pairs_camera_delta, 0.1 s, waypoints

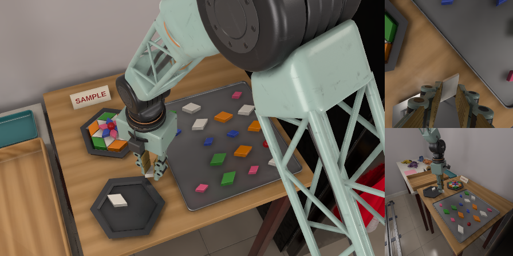R -110 112 1091, -3 58 81, 89 38 -24, 26. Camera 1026, 4 -59 -81

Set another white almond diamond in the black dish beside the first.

position x=-46 y=+49 z=-39 rotation rx=-0.7 ry=-1.4 rz=-1.1 grip=-1
